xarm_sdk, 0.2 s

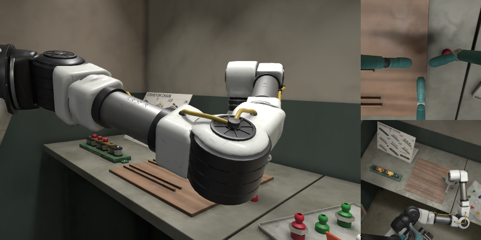R 17 -625 27, -1 1 -100, -99 15 1, 32, tips 0 -23 167, 19 11 168, -19 11 168. Base. Camera -530 -242 285, 92 -37 -13, -37 -93 2
arm.set_servo_cartesian([16.7, -625.5, 26.8, 179.5, 0.5, -98.8])
arm.set_gripper_position(156)
arm.move_thumb(0.0, -22.7, 167.4)
arm.move_index(19.3, 10.9, 167.7)
arm.move_middle(-19.3, 11.3, 167.7)
base.move(0.0, 0.0, 0.0)

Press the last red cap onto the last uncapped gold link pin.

arm.set_servo_cartesian([-28.5, -649.2, 8.6, 180.0, 0.0, -98.8])
arm.set_gripper_position(157)
arm.move_thumb(0.0, -21.9, 167.6)
arm.move_index(19.2, 10.5, 167.1)
arm.move_middle(-18.7, 11.5, 167.2)
